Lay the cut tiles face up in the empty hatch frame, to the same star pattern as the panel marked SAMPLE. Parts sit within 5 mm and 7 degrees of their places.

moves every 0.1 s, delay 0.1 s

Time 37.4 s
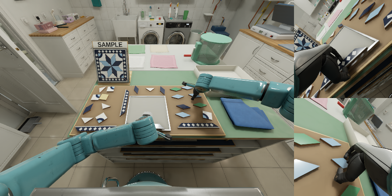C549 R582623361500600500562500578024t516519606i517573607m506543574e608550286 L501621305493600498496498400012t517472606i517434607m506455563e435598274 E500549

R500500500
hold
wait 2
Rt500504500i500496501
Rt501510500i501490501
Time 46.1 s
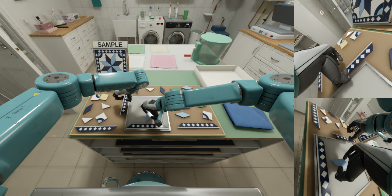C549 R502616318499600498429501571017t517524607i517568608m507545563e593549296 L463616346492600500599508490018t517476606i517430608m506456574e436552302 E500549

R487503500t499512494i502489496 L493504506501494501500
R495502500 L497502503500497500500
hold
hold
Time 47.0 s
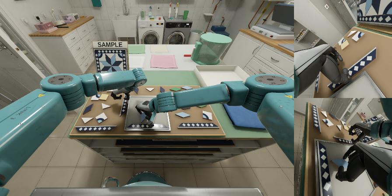C549 R497617319498600498429500571017t515525606i517569609m507545563e586551298 L460618349491600500600509499018t517476606i517430608m506456574e438554302 E500549

R500502500501503501500t502510496i502487494 L501500501t498511506i498488506
R500503500 Lt498508505
R500504500 L501501501501501500500
R500504500 Lt499503502
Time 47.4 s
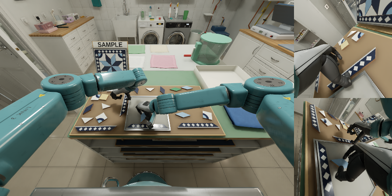C549 R497618319497600499432499573017t517525606i518569609m507545563e586553298 L461618349491600500600509499036t515487612i515418614m506456574e439554302 E500549

R499504500
R500505500 Lt500501501
R500506500 Lt501500500
hold
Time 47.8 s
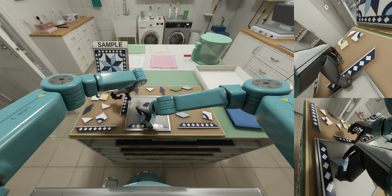C549 R497620319497600499431499573017t517525606i518569609m507545563e586554298 L461618349491600501600509498038t514489613i515417614m506456574e438554302 E500549

L501501501
L501503501
L500504500
L500505500
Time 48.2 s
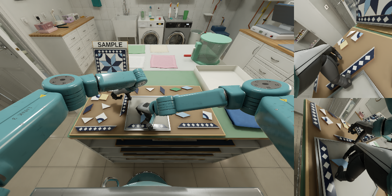C549 R496621319497600499431499573017t517525606i518569609m507545563e586555298 L461619349491600501600509498038t515489613i515417614m506456574e439554302 E500549

L500505500
L499503500
L497501500
L496501500
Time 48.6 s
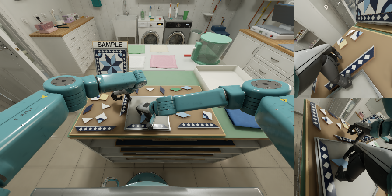C549 R496621319497600499431499573017t517525606i518569609m507545563e586555298 L461620349491600501600509498038t515489613i515417614m506456574e439555302 E500549

L496501500
L496501500
L496501500
L495501500
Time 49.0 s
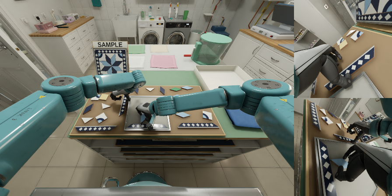C549 R496621319497600499431499573017t517525606i518569609m507545563e586555298 L459620349491600501600509498038t515490613i515417614m506456574e438555302 E500549

L494501501
L494501501t499499500
L494501500
L494501500
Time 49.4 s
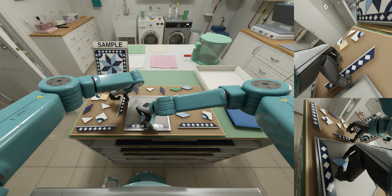C549 R496621319497600499431499573017t517525606i518569609m507545563e586555298 L457621349491600501600509498038t515490613i515417614m506456574e436555302 E500549

L493501500
L493501500
L493501500
L494501500t500499500
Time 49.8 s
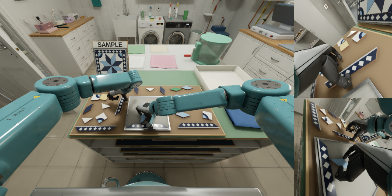C549 R496621319497600499431499573017t517525606i518569609m507545563e586555298 L455621349491600501600509498038t515490613i515417614m506456574e434555302 E500549

L494501500
L494501500
L494500500
L496498500
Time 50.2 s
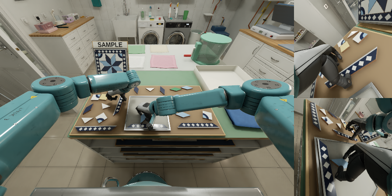C549 R496621319497600499431499573017t517525606i518569609m507545563e586555298 L453620349491600501600509498038t515490613i515417614m506456574e432555301 E500549

L499496500
Lt500499500
hold
Lt501500500
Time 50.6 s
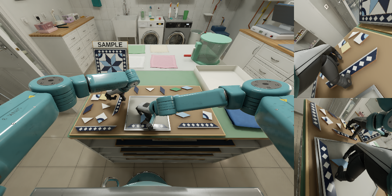C549 R497621319497600499431499573017t517525606i518569609m507545563e586555298 L452619349491600501600509498037t515489613i515417614m506456574e431554301 E500549

Lt500501500
hold
Rt501510497i502487493
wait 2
Rt500506498i501493497 Lt501494494i501506494
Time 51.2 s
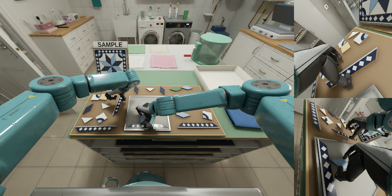C549 R497621319497600499431499573017t517524607i518568608m507545563e586555297 L452619349491600501600509498038t515489613i515417614m506456574e431554301 E500549

Rt500501500i500500501 Lt502489493i502511494
Rt500499500i500502501 Lt502488494i502511495
Rt500498499i500503500 Lt500499500i500500501
Rt500497500i500503500 Lt500500499i500502499
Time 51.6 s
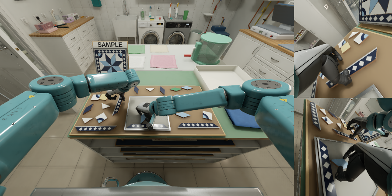C549 R497621319497600499431499573018t517524607i518569609m507545563e586555298 L452619349491600501600509498022t517479607i517428608m506456574e431554301 E500549

Rt499496499i499505499m500499504 Lt500499499i500502499
Rt499497500m500498507
Rm500499509 Lt500500499
Lt500496499i501506498m500500499
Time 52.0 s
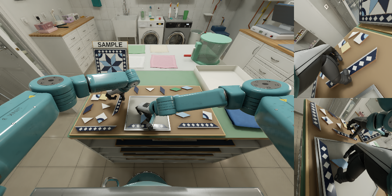C549 R497621319497600499431499573024t516520606i517574608m507543568e586555298 L452619349491600501600509498020t517478606i517429608m506456574e431554301 E500549

Rm500501504 Lt500498500i500501500m500500501
R500496500m500500503 L501499500i500502500m500501500
R500490500 L502497500500500499500i499497501m500500501
R502485500500498500500 L505496500499500497500
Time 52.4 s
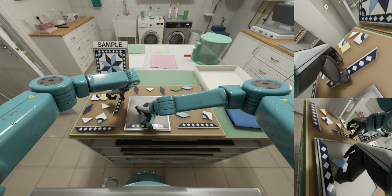C549 R497620319497600499431499573024t516520606i517575608m507543574e586555298 L452619349491600501600509498017t517476606i517432607m506457574e431554301 E500549

R506484499500495500500 L508497500499500495500i500498500
R512489498500488500500 L509500501499500494500
R521495497500481499500 L508502501500500495500
R528500495500474499500e526475491 L505503500500500497500
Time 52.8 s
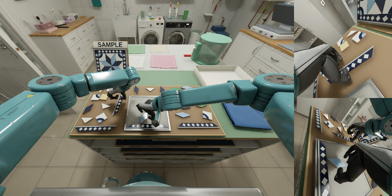C549 R500615318498600499423499564024t516520606i517575608m507543574e590550297 L456618350498600500600502498018t517476606i517430607m506456574e431554301 E500549

R532501494500469500500 L503502500
R533500495500469500500e517465492 L502502500
R530499497500472500500e514476492 L501501500
R527499498500474500500e517501489
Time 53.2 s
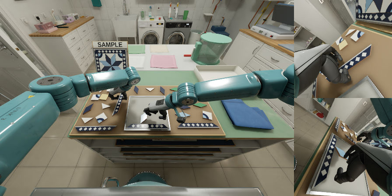C549 R513615316499600499404499527024t516520606i517575608m507543574e599538293 L457619349500600500600500498018t517476606i517430607m506456574e431554301 E500549

R529500496500472499500e520524486
R534501494500468499500
R537501493500465500500
R537500493500463500500
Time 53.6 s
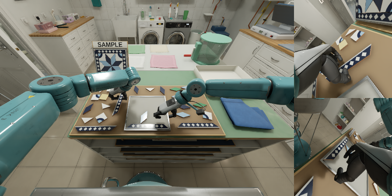C549 R526615314500600499401499486024t516520606i517575608m507543574e607543288 L457619349500600500600500498018t517476606i517430607m506456574e431554301 E500549

R537500493500463499500
R537500494500464499500e499501501
R538501494500464499500e498498502 Le500496501
R538501494500463499500e497497503
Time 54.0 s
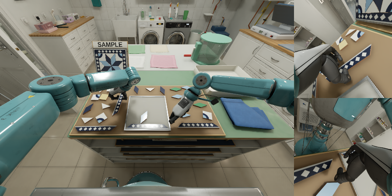C549 R541614311499600499421499439024t516520606i517575608m507543574e610546285 L457619349500600500600500498018t517476606i517430607m506456574e431554301 E500549

R538500494500463499500
R538500494501464499500
R536501495501465498500
R534501495501468498500e499493502
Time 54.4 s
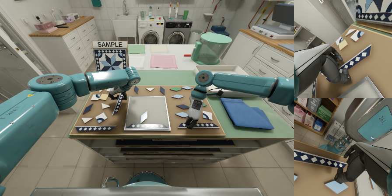C549 R557614308499600500461500408024t516520606i517575608m507543574e610545285 L457619349500600500600500498018t517476606i517430607m506456574e431553301 E500549

R528500496500473498500e500490501
R521500497500480499500e500492501
R514500498500487499500e500497500
R508500500500493499500
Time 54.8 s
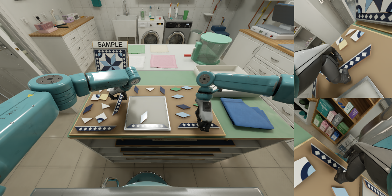C549 R567614307499600500495500400024t516520606i517575608m507543574e610542285 L457619349500600500600500498018t517476606i517430607m506456574e431553302 E500549

R503500500500497499500
hold
hold
R500500500
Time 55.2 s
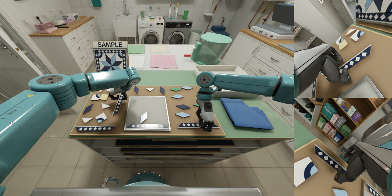C549 R569615307500600500500500400024t516520606i517575608m507543574e610543285 L457619349500600500600500498018t517476606i517430607m506456574e431553302 E500549

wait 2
L500501500500503500500
L500503500500507499500
L499504500500507499500
L499505500500504500500
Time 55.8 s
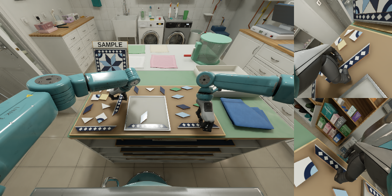C549 R569615307500600500499500400024t516520606i517575608m507543574e610543285 L457620350501600500600499492018t517476606i517430607m506456574e430553301 E500549

L500505500
L500505500
L500504500
L500504500
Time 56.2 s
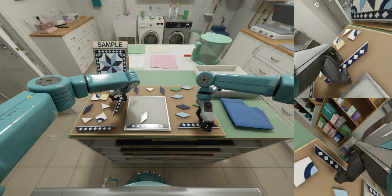C549 R569615307500600500499500400024t516520606i517575608m507543574e610543285 L457622349500600500599500490018t517476606i517430607m506456574e430554301 E500549

L500505500
L500505500
L500504500
hold
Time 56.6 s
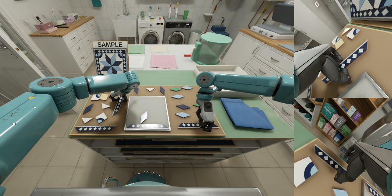C549 R569615307500600500499500400024t516520606i517575608m507543574e610543285 L457624349500600500599500490018t517476606i517430607m506456574e430555301 E500549

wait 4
Rt501504500i500496499 Lt501495500i500505500
Rt500502500m500500499 Lt501489500i501511500
Rt500501500i500498500m500501500 Li501509501
Ri500499500 Lt500500499i500500499m500500499
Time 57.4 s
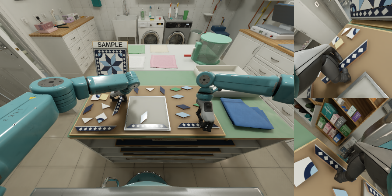C549 R569615307500600500499500400021t517522606i517572607m507543574e610543285 L457624349500600500599500490012t517472606i517434608m506456574e430556301 E500549

Rt500504499i501494499m500500498 Lt501496497i501504496m500500497
Rt501500500i500499500m499500500 Lt501492495i502508494
R500503500t501504499i501496499m500500499 Lm500500497
R501509500t500500501i499502501m500500501 L500499500t501489496i502510496m500500497
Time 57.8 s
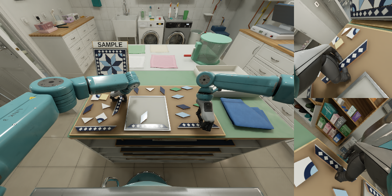C549 R569615307500600500499500400017t517523606i517568607m506544573e611543285 L457624349500600500599500490012t517472606i518434607m506456572e430556301 E500549

R501512500i500502500m500500501 L500495500m500500497
R501510499500499500500 L500489500m500500497
R500507499i500501500 L501485499500502500500m500500497
L504484499500505500500
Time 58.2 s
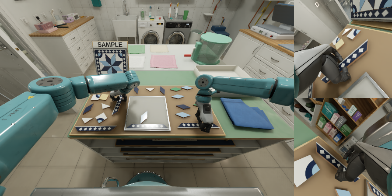C549 R569618307500600500500500400018t517524607i517570607m506544574e610545285 L457622349500600500599500490012t518472606i518435607m506456569e430555301 E500549

R500501500 L508484498500510500500m500500497
L514484496500517500500
L519488494500524500500m500500497
L523494494500528500500e495489501
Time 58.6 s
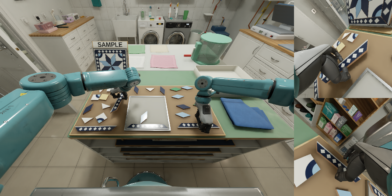C549 R569619307500600500500500400018t517524607i517570608m506544574e610545285 L460616348500600500597500476011t518472606i518435607m506456565e427551301 E500549

L525499493500531500500
L526499493499532500500m500499499
R500500500 L525499493499532500500
L525499493500531499500
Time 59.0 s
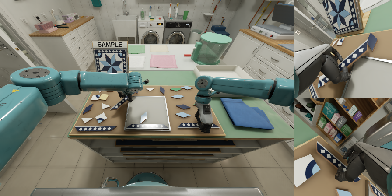C549 R569619307500600500500500400018t517524607i517570608m506544574e610545285 L470614345500600500578500437012t518472606i518435607m506456563e425547301 E500549

L525500492500531499500e494493499
L525500492500532499500e494493499
L525500493500532500500e494494499
L525500493500531500500e497494500
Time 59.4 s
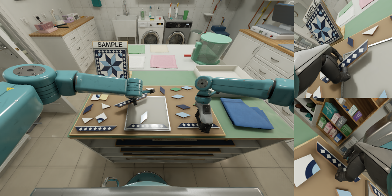C549 R569619307500600500500500400018t517524607i517570608m506544574e610545285 L481614342500600500542500409012t518472606i518435607m506455563e423545301 E500549

L525499493500531499500
L525499493500532499500
L525499493500532499500
L525500493500531500500e499495500
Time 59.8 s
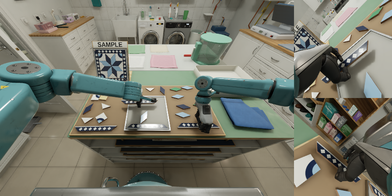C549 R569619307500600500500500400018t517524607i517570608m506544574e610545285 L491614339500600500497500400012t518472606i518434607m506455563e421543301 E500549

L525500493500531500500e502493501
L525499493500532499500e503493501
L525499492500532499500e504494501
L525499493500531499500e508493502
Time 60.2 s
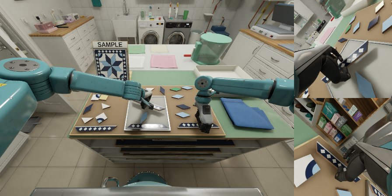C549 R569619307500600500500500400018t517524607i517570608m506544574e610545285 L502614336499600500453500412012t518472606i518434607m506455563e422541301 E500549

L526500493499531500500e513491503
L525500493499532500500e518490504
L525499493500532500500e519492503
L525499493501532499500
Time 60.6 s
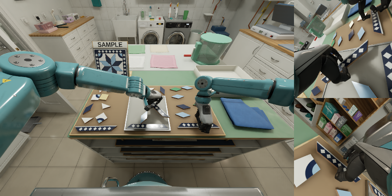C549 R569619307500600500500500400018t517524607i517570608m506544574e610545285 L512614333499600499419499442012t518472606i518434607m506455563e428538302 E500549

L524500494501530499500
L522503494500528500500
L518505494500524500500
L514506495500518499500
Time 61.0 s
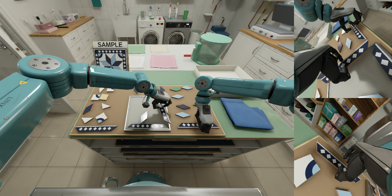C549 R569619307500600500500500400018t517524607i517570608m506544574e610545285 L522615331500600500402500481012t518472606i518434607m506455563e436542303 E500549

L509505497500511499500
L505503498500506500500
L502501500500503500500
hold
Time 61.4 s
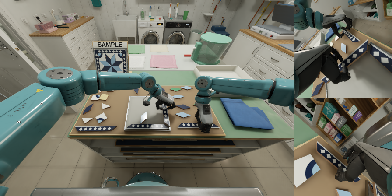C549 R569619307500600500500500400018t517524607i517570608m506544574e610545285 L526617329500600500400500499012t518472606i518434607m506455563e440549303 E500549

L500500500
hold
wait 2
R500501500 L499501500
R500503500500501500500 L499502501500500501500
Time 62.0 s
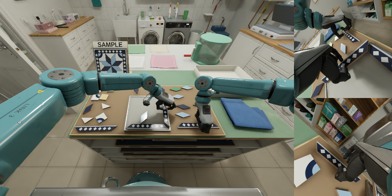C549 R569619307500600500500500400018t517524607i517570608m506544574e610545285 L527617329501600500400501500012t518472606i518434607m506455563e440550303 E500549

R500505500 L499504501500500502500
R500505500 L499504501
R500505500 L500504500
R500504500 L500504500
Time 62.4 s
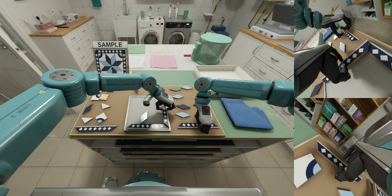C549 R569621307500600500499500400018t517524607i517570608m506544574e610546286 L526619330499600499400499500012t518472606i518434607m506455563e441550303 E500549

R500504500 L500504500
R500505500 L500504500
R500505500 L500504499
R500505500 L501505499
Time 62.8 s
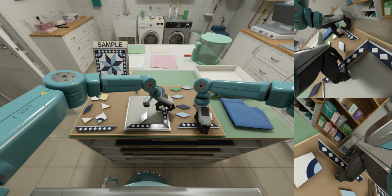C549 R569623307500600500499500400018t517524607i517570608m506544574e609547286 L526620330499600500400499500012t518472606i518434607m506455563e441551302 E500549

L501504499
R500502500
hold
hold
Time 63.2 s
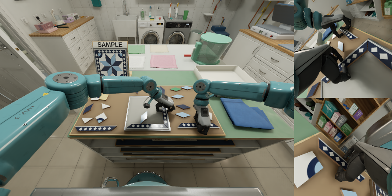C549 R569624307500600500499500400018t517524607i517570608m506544574e609548286 L527622329499600500400499500012t518472606i518434607m506455563e442552302 E500549

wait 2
Rt501506499i501495500 L500500500t500494498i500505499
Rt501512499i501489500 Lt500501500i500501500
Rt500503499i500499499 Li500499500
Rt500502498i500498498m500500498 Lt500502500i500498500
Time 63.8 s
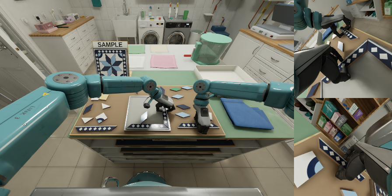C549 R569624307500600500499500400012t517528607i517566608m506544574e609548286 L527622329499600500400499500012t518472607i518434608m506455563e442552302 E500549

Rt501506497i501495496m500500497 Lt500503500i500497499
Rt501508496i501492496m500500497 Lt500503500i500497500
Rt501508497m500500497 Lt500503500i500497500m500501503
Rt501510497i502490497m500500497 Lt499502500i499498500m500501507
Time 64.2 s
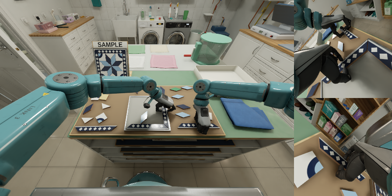C549 R569624307500600500499500400011t517529606i517566607m506544571e609548286 L527622329499600500400499500017t518475606i518431607m506455563e442552302 E500549

R500499500m500500497 L500496500m500501508
R500498500i502490496m500500497 L500489500m500500506
R500495500t501510496m500500497 L498484501500499500500m500500505e495486502
R500490500 L494484502500497500500
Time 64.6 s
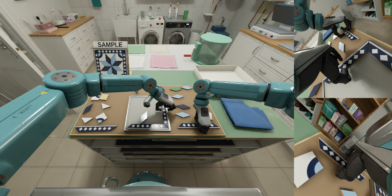C549 R569624307500600500499500400011t518529607i518566608m506544568e609548286 L526619329499600500400499500019t517477606i517430607m506457571e441551303 E500549

R498486501500502500500m500500497 L488487506500494500500
R496484503500505500500 L480493510500490500500m500500501
R492483506500511501500e500491501 L473497514500487500500
R487484510500518501500m500501498 L468499517500484499500
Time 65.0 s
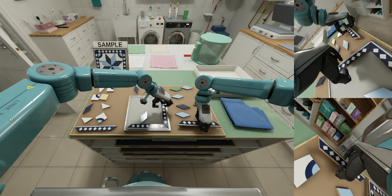C549 R568618308500600500495500400011t518529607i518566608m506544564e610546285 L520614332499600500401499489019t517477606i517430607m506457574e436545303 E500549

R481488513500524500500 L465500519500482499500
R477494515499529500500 L464501519500482500500e475486496
R476498517499532500500 L464500519500482500500e478485496
R476499518500533500500 L464500519500482500500e479487495
